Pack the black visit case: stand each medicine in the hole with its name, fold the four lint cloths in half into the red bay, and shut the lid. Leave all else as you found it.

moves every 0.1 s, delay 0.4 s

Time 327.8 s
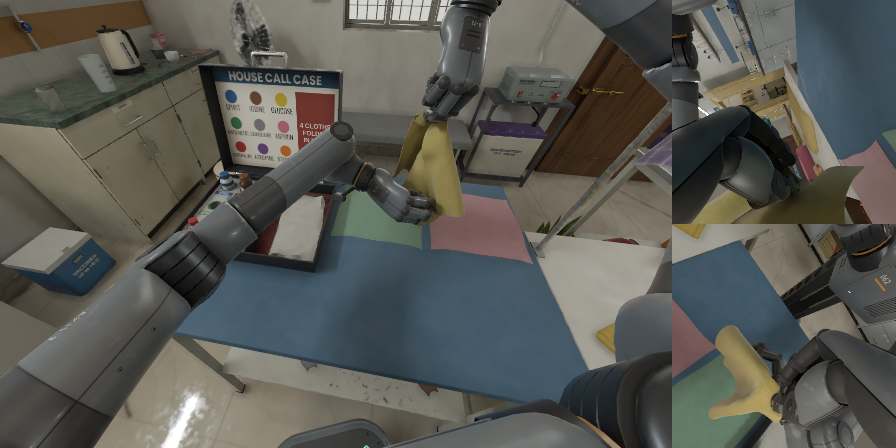C546 R544544363482589542494541409000t518540622i524555625m506552623r486543556e597525300 L548594354591534523476500597010t517467624i525441625m506441625r487460567e446573299 E489546

Lt500495500m500504500
Lt500494500
Lt501492499i500502500m500502499
Lt501490497i500504499m500505498r500500499
Lt502484494i499508497m500508496r500500497
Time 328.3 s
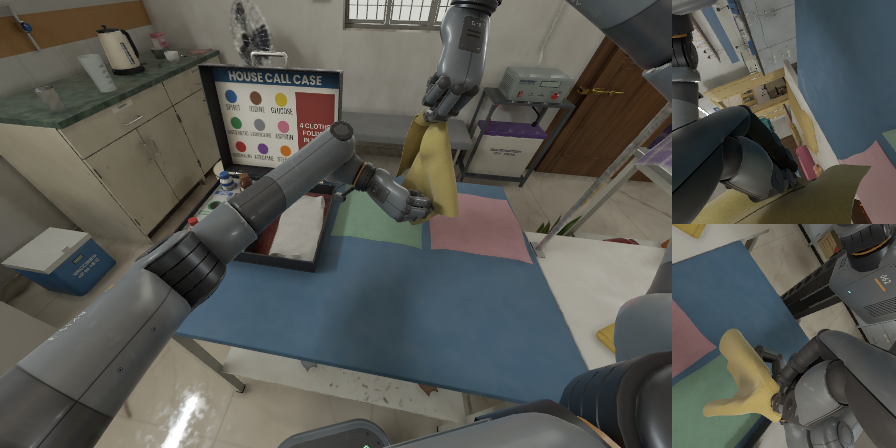C546 R544544363482589542494541409000t518540622i524555625m506552623r486543556e597525300 L548594354591534523476500597000t516462624i524450625m506451625r487460567e446573299 E489546

Lt502481493i499511496m500509495
Lt502481493r500500497
Lr500500497
Lm500508495r500500497
Lr500500497
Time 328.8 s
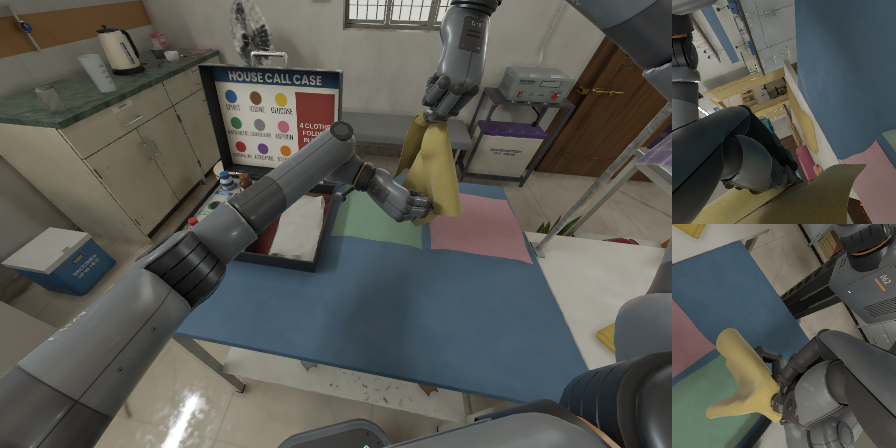C546 R544544363482589542494541409000t518540622i524555625m506552623r486543556e597525300 L548594354591534523476500597000t516459624i524449625m506452625r487460565e446573299 E489546

Li499510496r500500497
hold
Lr500499498
hold
Lr500499499
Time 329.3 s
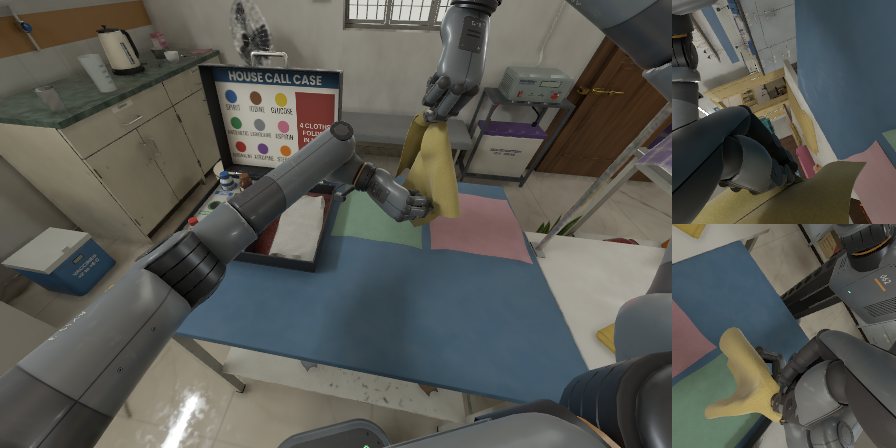C546 R544544363482589542494541409000t518540622i524555625m506552623r486543556e597525300 L548594354591534523476500597000t516458624i524450625m506453625r487460561e446573299 E489546

Lr500499499
Lr500499499
Lr500499499
Lr500499499
hold
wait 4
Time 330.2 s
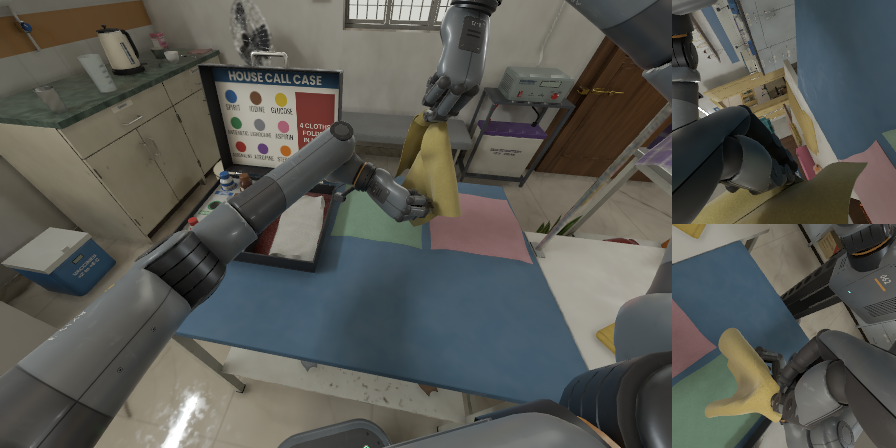C546 R544544363482589542494541409000t518540622i524555625m506552623r486543556e597525300 L548594354591534523476500597000t516458624i524449625m506452625r486457556e446573299 E489546

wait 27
L499500500
L497500500t502487495i499506498m500504497r500500501
L494500501500501499500t501502499i501494501m500489501r500501505
L491500502500502499500t501517500i502484501m500476502r500502508
L490501502500502499500t501517500i502480500m500477500r500500507
L489501502501502499500t500519500r500501505
L489500502501502499500i501488499m500494499r500501503
L489500502500503499500i500495499
L490501502500502499500m500499500
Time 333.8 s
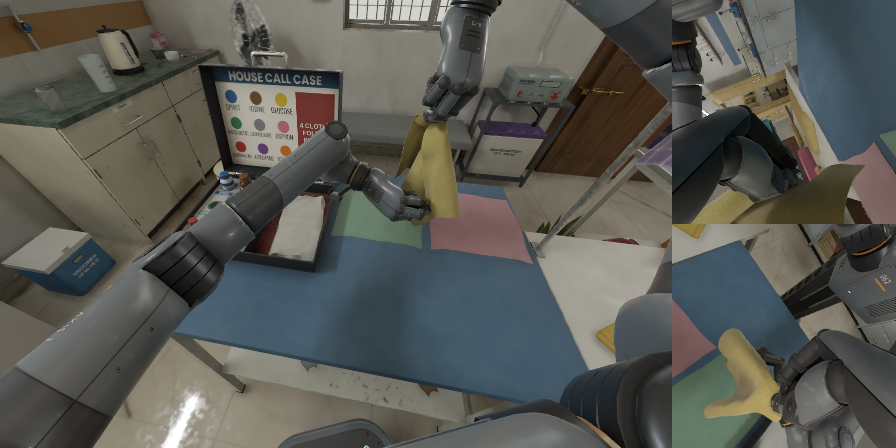C546 R544544363482589542494541409000t518540622i524555625m506552623r486543556e597525300 L545594355592533521477500597011t517466624i525441627m506437626r487459562e445573299 E489546

L492501501500502499500
L494500501
hold
hold
hold
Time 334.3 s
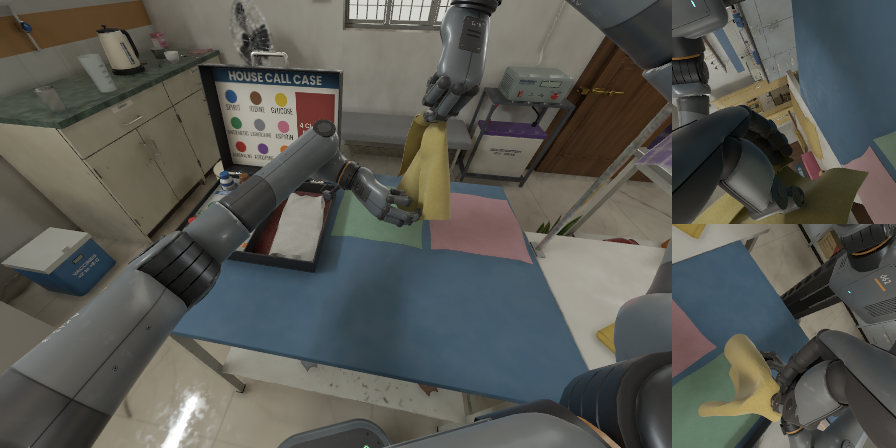C546 R544544363482589542494541409000t518540622i524555625m506552623r486543556e597525300 L539595356593531518481500598037t517480624i526426625m506427625r487460566e444573299 E489546

hold
hold
hold
hold
hold
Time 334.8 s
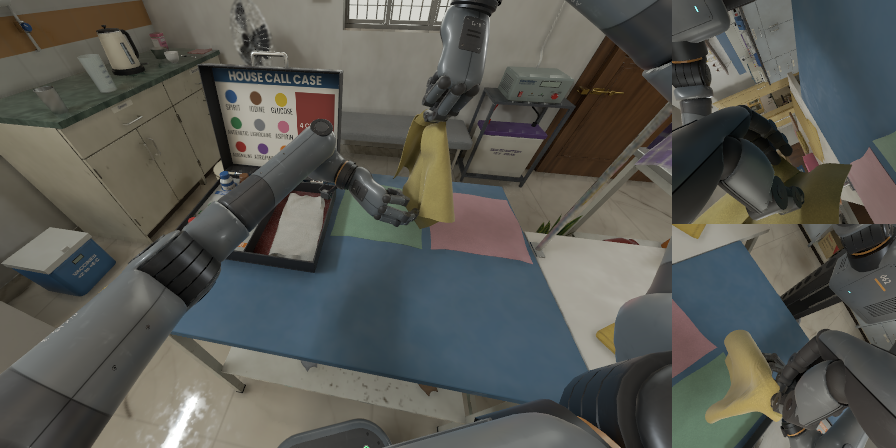C546 R544544363482589542494541409000t518540622i524555625m506552623r486543556e597525300 L538595356594531517482500598038t517480624i526426625m506426625r487460566e444573299 E489546

hold
hold
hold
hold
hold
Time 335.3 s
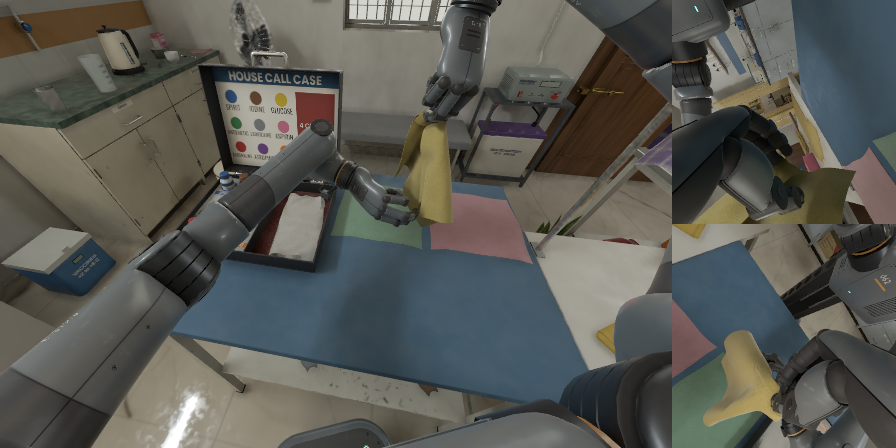C546 R544544363482589542494541409000t518540622i524555625m506552623r486543556e597525300 L538595356594531517482500598038t517480624i526426625m506426625r487460566e444573299 E489546

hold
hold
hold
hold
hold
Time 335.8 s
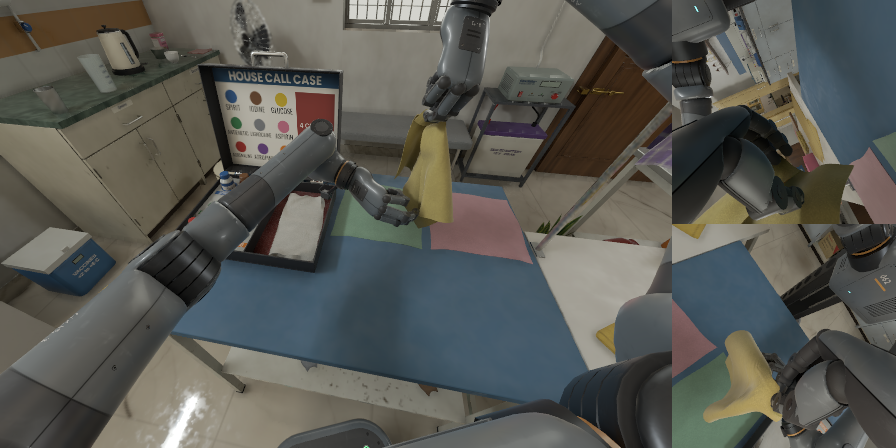C546 R544544363482589542494541409000t518540622i524555625m506552623r486543556e597525300 L538595356594531517482500598038t517480624i526426625m506426625r487460566e444573299 E489546

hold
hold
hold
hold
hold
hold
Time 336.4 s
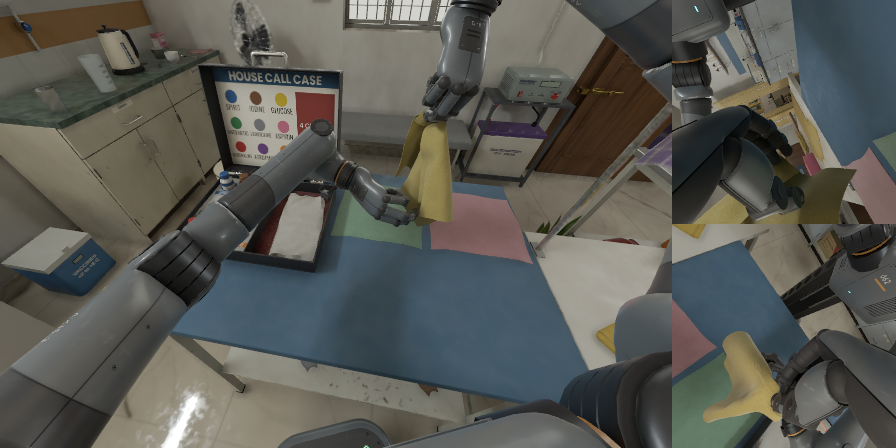C546 R544544363482589542494541409000t518540622i524555625m506552623r486543556e597525300 L538595356594531517482500598038t517480624i526426625m506426625r487460566e444573299 E489546

L500500497m500499500
L501500495t500506500i501494500m500494500
L501500494t500512500i501489500m500488500
L501500494t500516500i501484500m500484500
L501500494t500515500i501486500m500486500
L502500494t500509500
L502500494e494501499
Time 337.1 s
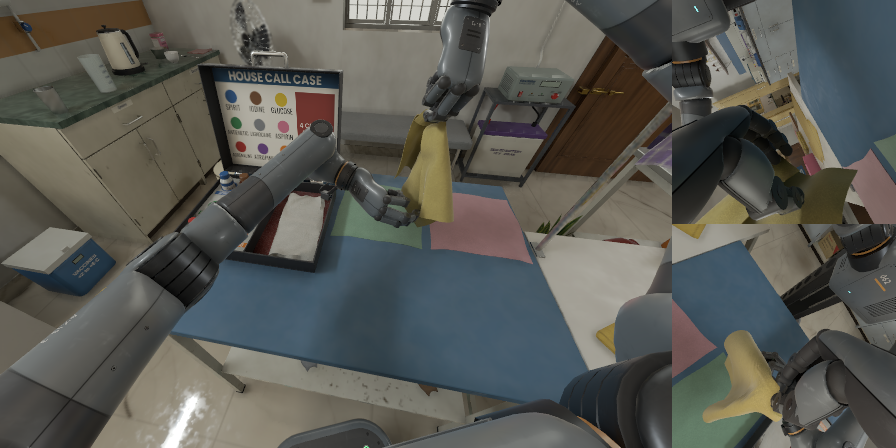C546 R544544363482589542494541409000t518540622i524555625m506552623r486543556e597525300 L539595355593531517482500598040t517481624i526425625m506425625r487460566e443574298 E489546

L501500494
L501500494
L501500494
L501500495
L501500495
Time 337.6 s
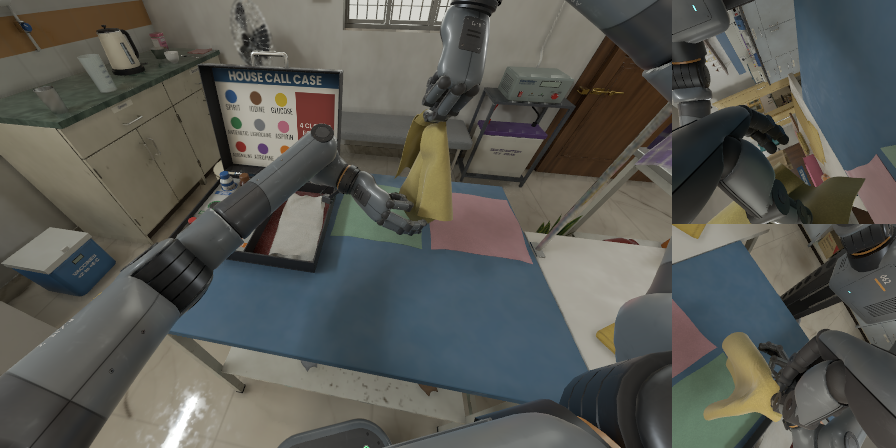C546 R544544363482589542494541409000t518540622i524555625m506552623r486543556e597525300 L540595352593531517482500598076t516500624i528407625m506407625r487460566e440576298 E489546

hold
hold
L500500499
hold
hold
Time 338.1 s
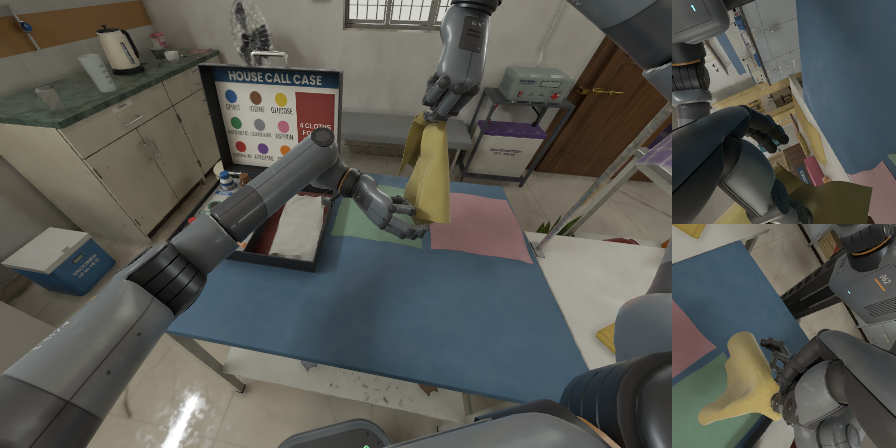C546 R544544363482589542494541409000t518540622i524555625m506552623r486543556e597525300 L540595349593531517482500598077t516500624i528407625m506407625r487460566e438578297 E489546

hold
hold
hold
hold
L500499500
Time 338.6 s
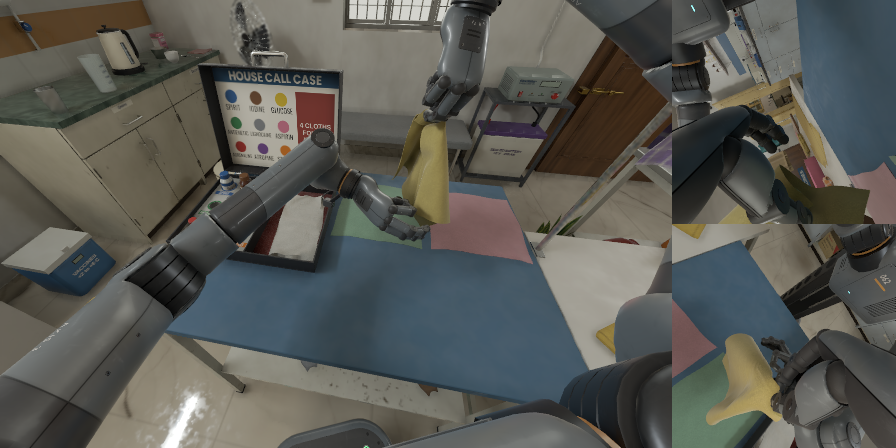C546 R544544363482589542494541409000t518540622i524555625m506552623r486543556e597525300 L540595348594531517482500598077t516500624i528407625m506407625r487460566e437578297 E489546

L501499500
L504500500
L507500501
L511500501
L513500501
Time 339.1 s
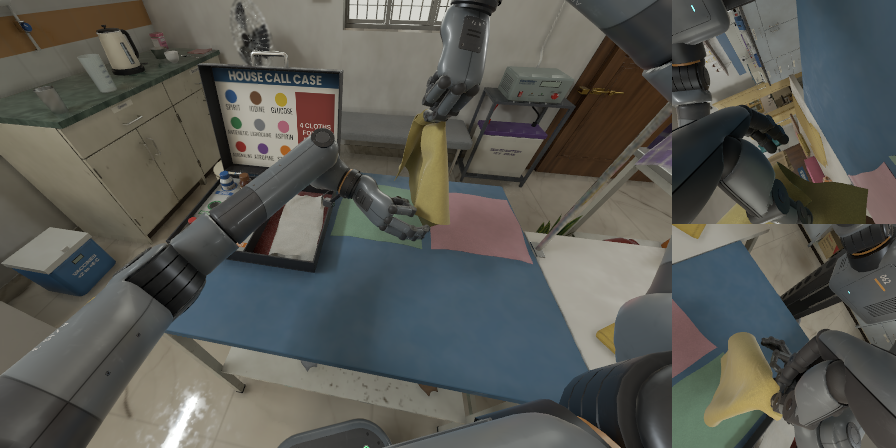C546 R544544363482589542494541409000t518540622i524555625m506552623r486543556e597525300 L540595348594531517482500598077t516500624i528407625m506407625r487460566e437578297 E489546

L514499501
L514499501
L514500501
L512500501
L509500501
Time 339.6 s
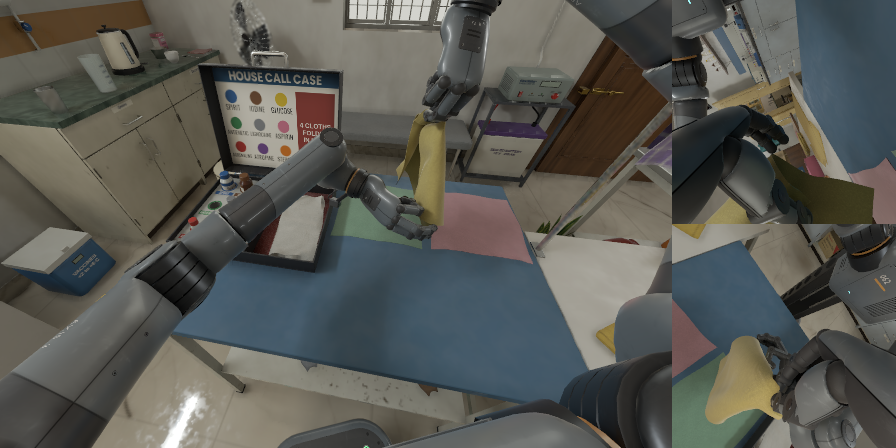C546 R544544363482589542494541409000t518540622i524555625m506552623r486543556e597525300 L545595349594531517482500598077t516500624i528407625m506407625r487460566e442577298 E489546

L506500500
hold
L501499500
Le499496501
hold
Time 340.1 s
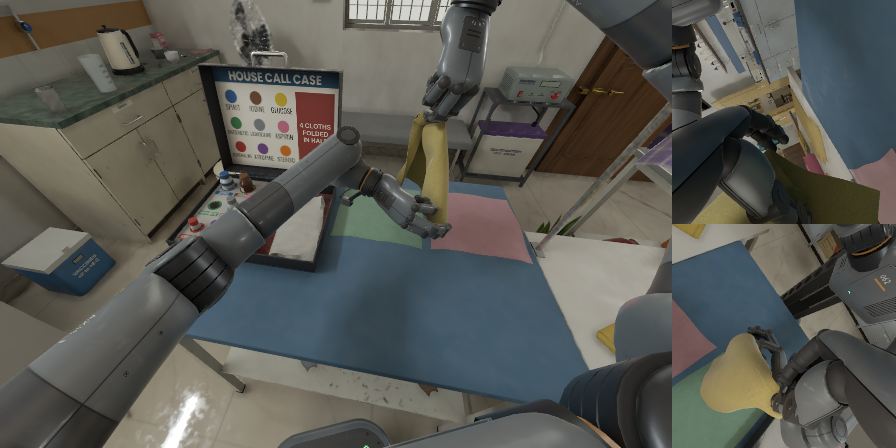C546 R544544363482589542494541409000t518540622i524555625m506552623r486543556e596525300 L552595349594531517483500598077t516500624i528407625m506407625r487460566e449575298 E489546

hold
hold
hold
hold
hold
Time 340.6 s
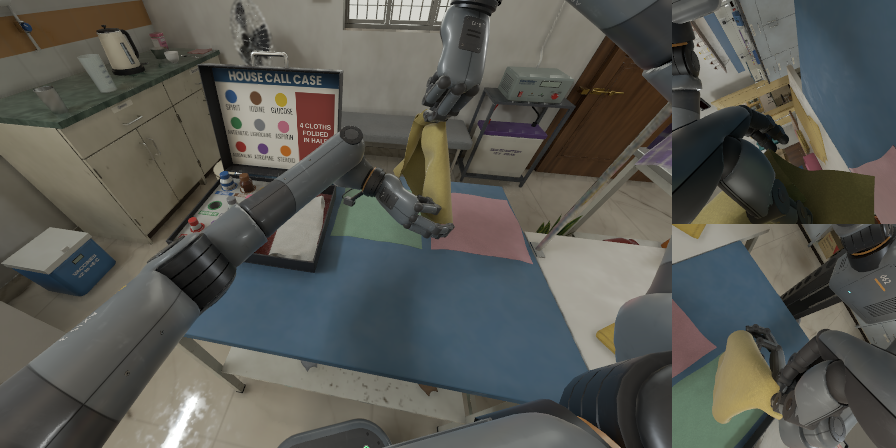C546 R544544363482589542494541409000t518540622i524555625m506552623r486543556e597525300 L553595349594531517482500598077t516500624i528407625m506407625r487460566e449574298 E489546

hold
hold
hold
hold
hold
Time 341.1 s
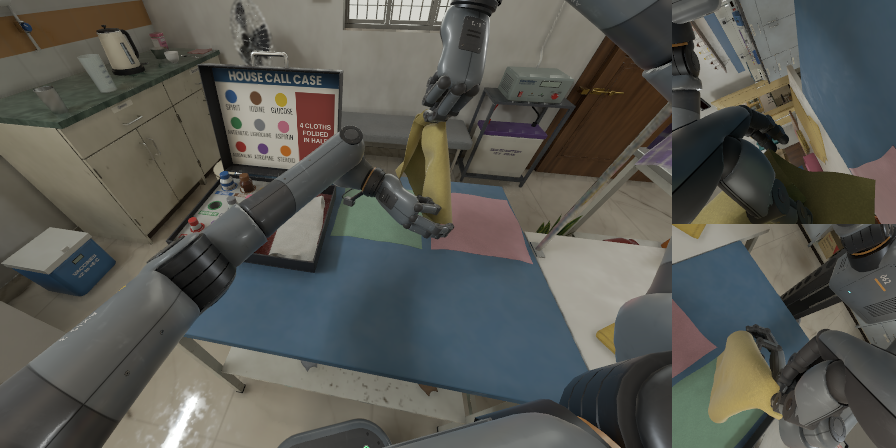C546 R544544363482589542494541409000t518540622i524555625m506552623r486543556e597525300 L553595349594531517482500598077t516500624i528407625m506407625r487460566e449574298 E489546

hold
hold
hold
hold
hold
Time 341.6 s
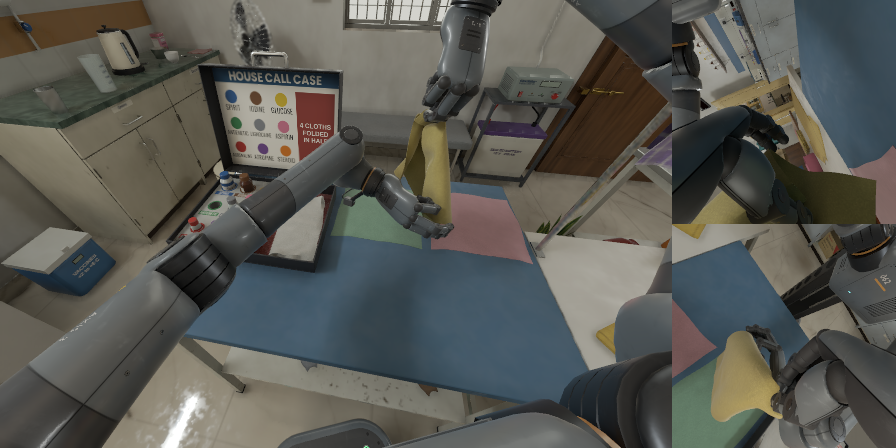C546 R544544363482589542494541409000t518540622i524555625m506552623r486543556e597525300 L553595349594531517482500598077t516500624i528407625m506407625r487460566e449574298 E489546

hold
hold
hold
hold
L501500499500502500500
